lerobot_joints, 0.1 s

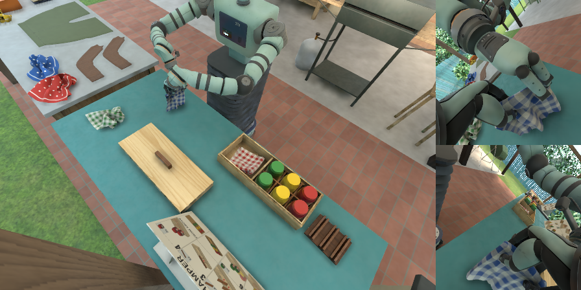R joints 63 40 -48 101 106 -82 -2, 467 -26 896, 0 0 -100, 3 100 0, 1, tips 13 36 102, 18 48 104, 3 49 104. L joints 74 27 -51 73 112 -82 -17, 538 -27 895, -1 0 -100, 2 100 0, 1, tips 13 -35 102, 17 -48 104, 4 -49 104. Torso joints 219. Base. Camera 1004 661 1646, -45 -33 -83, -68 73 7
{"right_j1.pos": 62.9, "right_j2.pos": 39.6, "right_j3.pos": -48.0, "right_j4.pos": 100.8, "right_j5.pos": 106.2, "right_j6.pos": -82.2, "right_j7.pos": -2.2, "right_grip.pos": 1, "right_thumb_x.pos": 13.2, "right_thumb_y.pos": 35.5, "right_thumb_z.pos": 102.3, "right_index_x.pos": 17.6, "right_index_y.pos": 48.3, "right_index_z.pos": 104.2, "right_middle_x.pos": 3.1, "right_middle_y.pos": 49.3, "right_middle_z.pos": 103.9, "left_j1.pos": 73.8, "left_j2.pos": 27.2, "left_j3.pos": -51.3, "left_j4.pos": 73.5, "left_j5.pos": 112.4, "left_j6.pos": -82.4, "left_j7.pos": -16.9, "left_grip.pos": 1, "left_thumb_x.pos": 13.4, "left_thumb_y.pos": -34.8, "left_thumb_z.pos": 102.1, "left_index_x.pos": 17.2, "left_index_y.pos": -48.0, "left_index_z.pos": 103.8, "left_middle_x.pos": 3.7, "left_middle_y.pos": -48.9, "left_middle_z.pos": 104.1, "t1.pos": 219.2, "forward.pos": 0.0, "left.pos": 0.0, "turn_left.pos": 0.0}

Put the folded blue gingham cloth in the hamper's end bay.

{"right_j1.pos": 62.9, "right_j2.pos": 39.6, "right_j3.pos": -48.0, "right_j4.pos": 100.8, "right_j5.pos": 106.2, "right_j6.pos": -82.2, "right_j7.pos": -2.1, "right_grip.pos": 0, "right_thumb_x.pos": 14.2, "right_thumb_y.pos": 41.5, "right_thumb_z.pos": 100.2, "right_index_x.pos": 17.3, "right_index_y.pos": 43.4, "right_index_z.pos": 102.3, "right_middle_x.pos": 3.3, "right_middle_y.pos": 48.3, "right_middle_z.pos": 103.9, "left_j1.pos": 73.8, "left_j2.pos": 27.2, "left_j3.pos": -51.3, "left_j4.pos": 73.6, "left_j5.pos": 112.4, "left_j6.pos": -82.4, "left_j7.pos": -16.9, "left_grip.pos": 0, "left_thumb_x.pos": 13.5, "left_thumb_y.pos": -39.2, "left_thumb_z.pos": 100.6, "left_index_x.pos": 17.0, "left_index_y.pos": -44.2, "left_index_z.pos": 102.5, "left_middle_x.pos": 3.7, "left_middle_y.pos": -47.4, "left_middle_z.pos": 103.6, "t1.pos": 219.2, "forward.pos": 0.6, "left.pos": 53.2, "turn_left.pos": 0.1}
